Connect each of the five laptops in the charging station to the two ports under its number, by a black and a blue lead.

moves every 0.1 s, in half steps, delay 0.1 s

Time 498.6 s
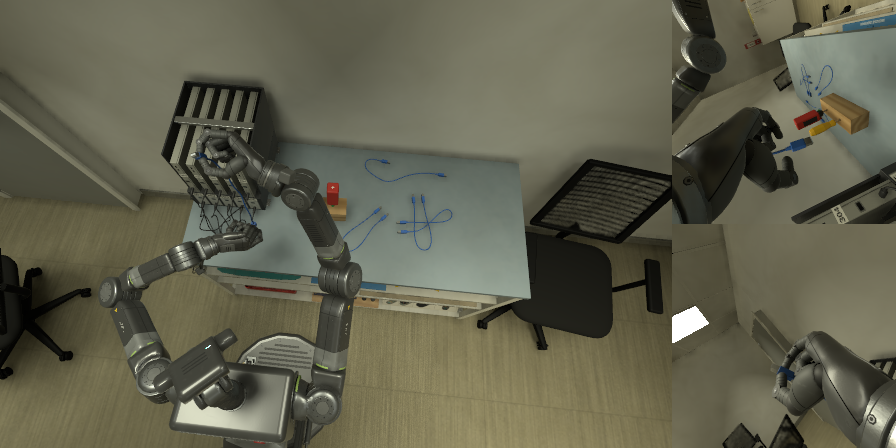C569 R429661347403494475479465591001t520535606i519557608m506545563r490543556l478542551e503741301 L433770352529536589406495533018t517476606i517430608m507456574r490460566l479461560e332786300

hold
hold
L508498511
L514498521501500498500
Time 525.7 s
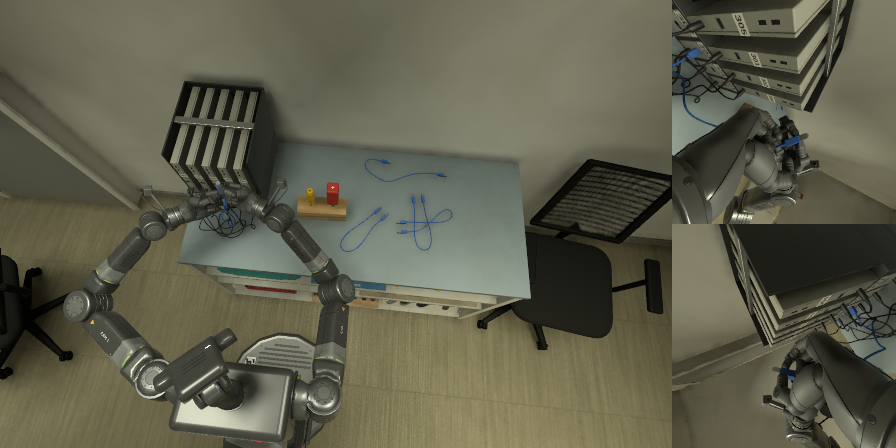C569 R409751376411456510472571565001t519535606i518557610m506545563r490543556l478542551e501796302 L412754370594468514485426434018t517476607i517431606m506456574r490460566l479461560e317774287

Li499492504
L499502497
L485506494i498492504
L468512492
L456516493i499494503
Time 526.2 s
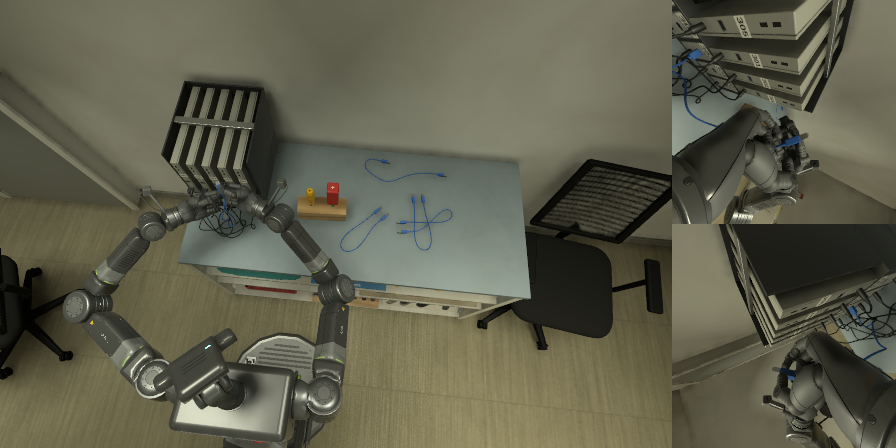C569 R408751375411456510472571565001t519535606i518557610m506545563r490543556l478542551e501796302 L410755370594468514484427434020t517476607i516427608m506456574r490460566l479461560e316775285

Rt500512493i503486491 L464512492i500499501
Rt500508496i502490494 Li501505499
Rt500506497i502492495 Li501506498
L503498499i501505498
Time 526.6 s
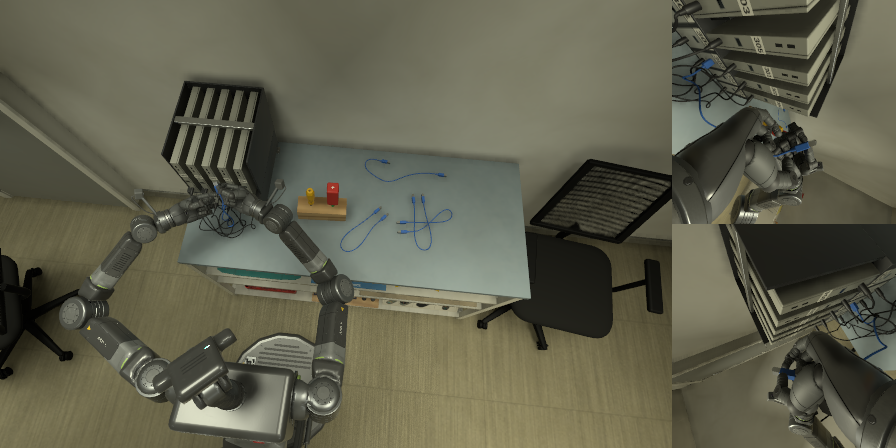C569 R407751375411455510471571564001t518535606i518557609m506545563r490543556l478542551e501796302 L404758369593467514484427434021t517477607i516426609m506456574r490460566l479461560e314777282

hold
hold
hold
hold
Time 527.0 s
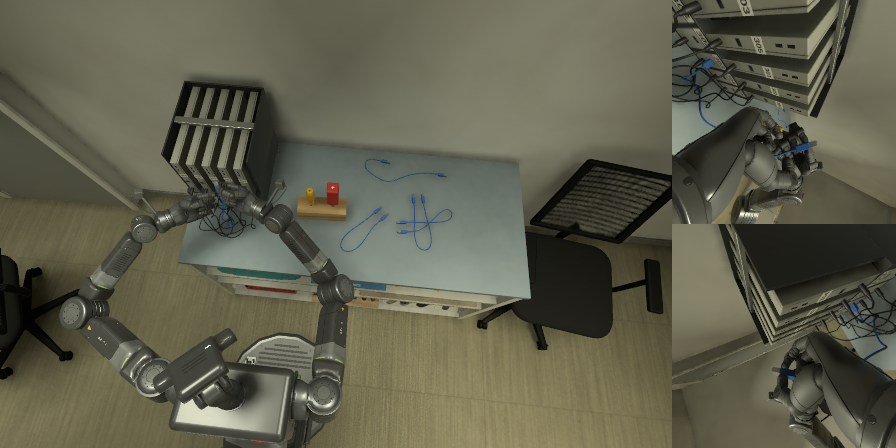C569 R407751375411455510471571564001t518535606i519556609m506545563r490543556l478542551e501796302 L404758369593467514484427434019t517477607i517429608m506456574r490460566l479461560e314777282

hold
L501496498
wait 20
L504498497501498498500
L514500499509484491500
L525504500517470482500
L525502500517470482500
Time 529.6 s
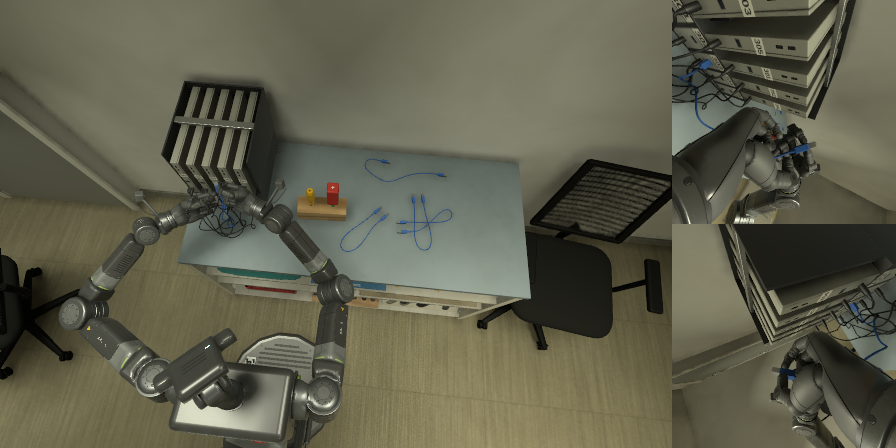C569 R407751375411455510471571564001t518535606i519556609m506545563r490543556l478542551e501796302 L407758370589459523488432427019t517477607i517429608m506456574r490460566l479461560e313777281

L521498495513480484500
L524496488509492491500e507504508
L524500488508494493500e515560510
L514500496506488492500e522596510
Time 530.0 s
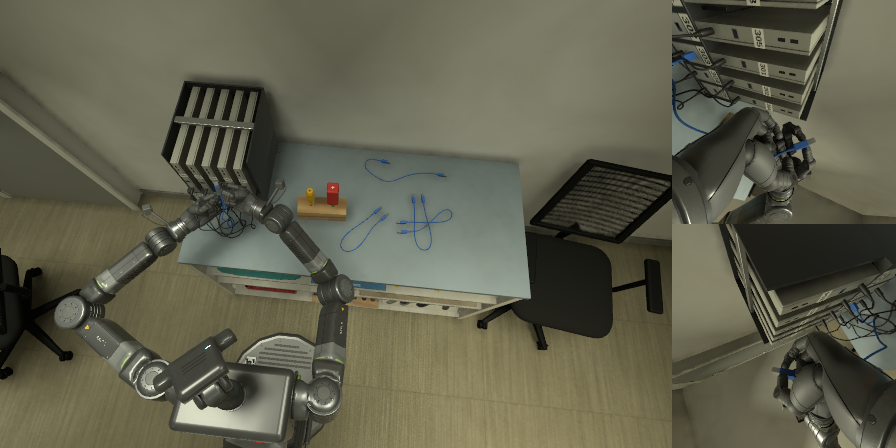C569 R408751375411455510471571564001t518535606i519556609m506545563r490542555l478542551e501796302 L410758369585453525488438423019t517477607i517430607m506456574r490460566l479461560e314777282

Rt500507497i501492495 L510500498507486490500e529600509
Rt500509496i501490494 L504498500506486489500e528588506
Rt501510495i502489493 Li499500501
Rt501511494i502488492
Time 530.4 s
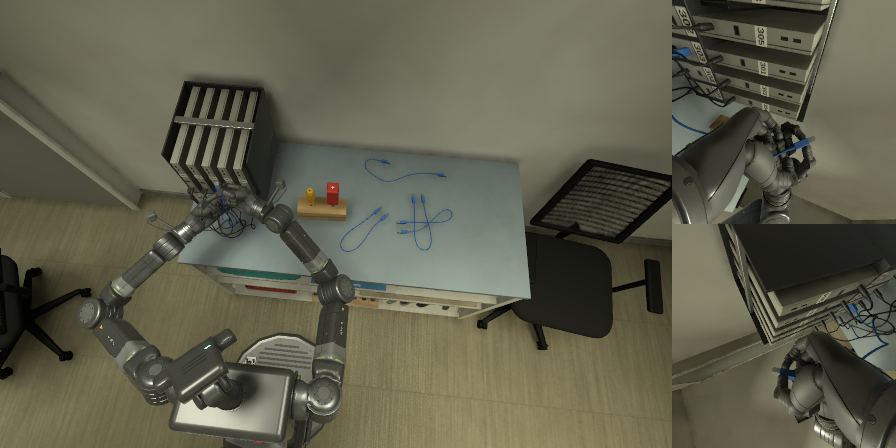C569 R408751375411455510471571564000t518535606i522556609m506545563r490542556l478542551e501796302 L410758370579447530491441420018t517477607i517430607m506456574r490460566l479461560e318793283

Rt501513494i502487492
Rt501514493
Li499499501
Ri501486491
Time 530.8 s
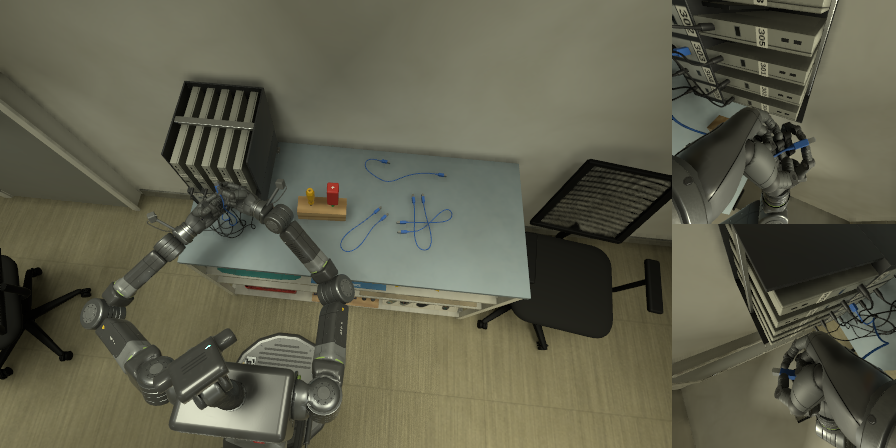C569 R408751375411455510471571564001t516535607i518557610m506545563r490542556l478542551e501796302 L410758370579447530491441420018t517477607i517430607m506456574r490460566l479461560e318793283

hold
hold
L512492502
L526482507e528522524
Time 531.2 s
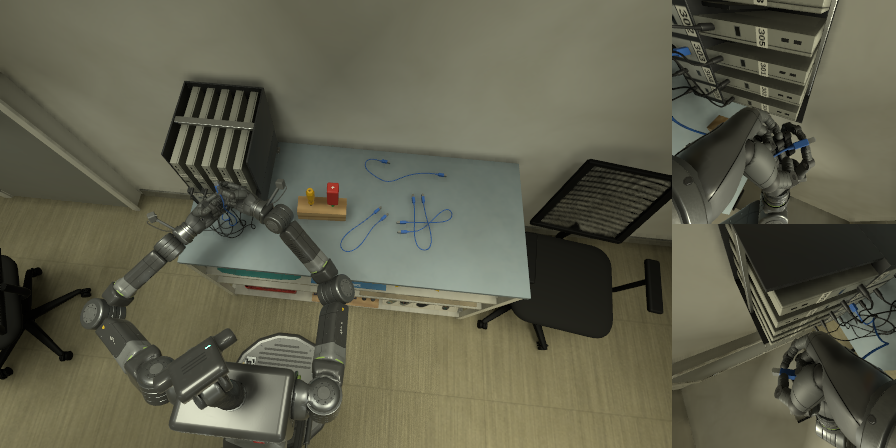C569 R408751375411455510471571564000t517536606i520556610m506545563r490542556l478542551e501796302 L410758370579447530491441420019t517477607i517429608m506456574r490460566l479461560e319793283

L530480507e535528528
L525482504e530526520
Li499498503e518512514
Li499497504
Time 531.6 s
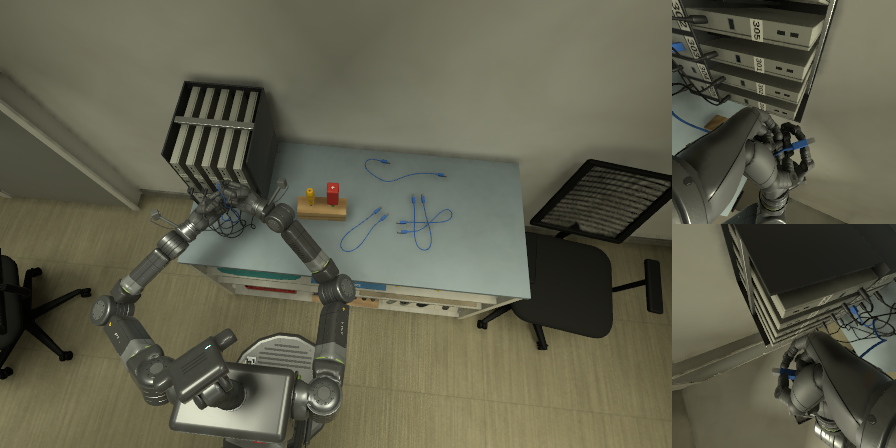C569 R409750376411456510472571565000t517536606i520556610m506545561r490542555l478542551e501795302 L413756372579448531492440420017t517477607i517432605m506456574r490460566l479461560e323797286

hold
Li498496505
L514488496503502499500i498495505
hold
Li498494505
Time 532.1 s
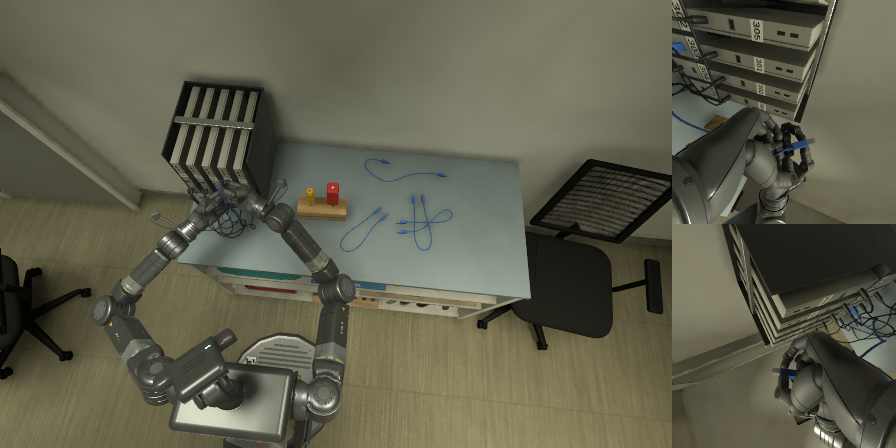C569 R409750376411456510473571565000t517536606i520556610m506545561r490542555l478542551e502795302 L413756371579448532493440420018t517477607i517431606m506456574r490460566l479461560e323798286

hold
L513488498i498494505
Li498494505
Lt500497500i499500503
Lt500495500i500503502
Li500504501
Lt500496500i500504501
